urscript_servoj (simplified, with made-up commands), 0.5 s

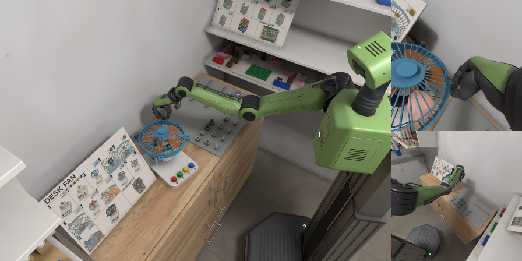R joints 54 7 53 -70 5, 746 -238 987, 0 -1 -100, 99 -17 0, 19, tips 14 28 124, 23 61 124, 6 64 125, -11 42 57. Torso joints 756. Base. Camera 444 761 2041, 10 -66 -74, -99 -16 1
servoj([0.9484, 0.1176, 0.9225, -1.2275, 0.0897])
rq_move(204)
set_thumb([0.014, 0.028, 0.124])
set_index([0.023, 0.061, 0.124])
set_middle([0.006, 0.064, 0.125])
set_ring([-0.011, 0.042, 0.057])
set_torso([0.756])
set_base([0.000, 0.000, 0.0000])

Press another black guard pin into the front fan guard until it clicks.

servoj([0.8355, 0.1630, 1.2539, -1.4681, 0.1782])
rq_move(193)
set_thumb([0.015, 0.027, 0.124])
set_index([0.023, 0.065, 0.125])
set_middle([0.006, 0.067, 0.125])
set_ring([-0.010, 0.040, 0.066])
set_base([0.000, 0.000, -0.0001])
